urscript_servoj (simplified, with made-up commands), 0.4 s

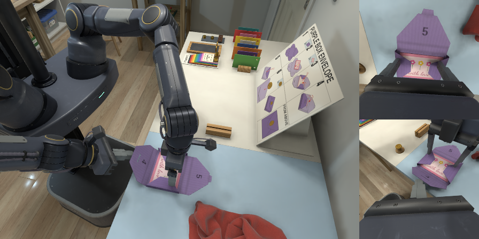R joints 50 49 39 130 -23 -9 117, 417 -116 56, 44 63 -64, 82 -57 0, 0. L joints -10 82 38 53 122 -75 66, 558 -74 26, -7 0 -100, 25 -97 -1, 100. Torso joints 524. Base. Camera 715 -389 650, -28 60 -75, 90 43 1
right: servoj([0.8689, 0.8620, 0.6735, 2.2736, -0.3981, -0.1524, 2.0346])
right: rq_move(255)
left: servoj([-0.1762, 1.4244, 0.6661, 0.9337, 2.1332, -1.3057, 1.1510])
left: rq_move(22)
set_torso([0.524])
set_base([0.000, 0.000, 0.0000])

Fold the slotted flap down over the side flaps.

right: servoj([0.7922, 0.8661, 0.6948, 2.1492, -0.3450, -0.0639, 2.0589])
left: servoj([-0.1649, 1.4274, 0.6681, 0.9444, 2.1322, -1.2858, 1.1483])
set_base([0.000, 0.000, 0.0003])
